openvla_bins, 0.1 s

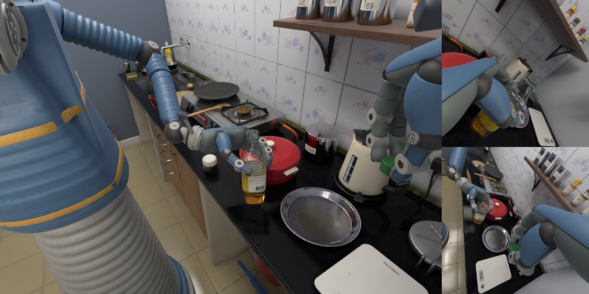R 276 17 390, 8 83 55, 18 -55 81, 25, tips 26 46 198, 42 96 199, 11 99 199, -19 69 90. L 119 50 797, 59 63 -49, -80 38 -48, 62, tips 26 -26 198, 37 -112 199, 7 -117 199, -22 -126 193. Camera 672, -7 -83 -55

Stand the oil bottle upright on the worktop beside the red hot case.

128 128 128 128 128 128 18 128 128 128 128 128 128 128 128 128 128 128 128 128 129 129 128 128 128 78 128 128 128 128 128 128 128 128 128 128 128 128
